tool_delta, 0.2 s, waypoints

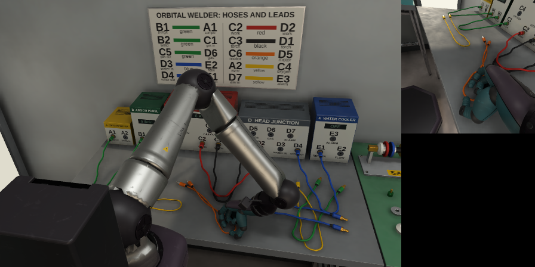R 42 763 670, -34 91 -22, -54 -1 84, 11, tips 18 29 106, 17 65 108, 6 43 74, -10 40 66, -21 39 59. Base. Camera 761, -3 53 85, 100 5 0

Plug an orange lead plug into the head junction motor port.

R503499491500500500501t500500500i500500500m500500500r500500500l500500500 B500500500
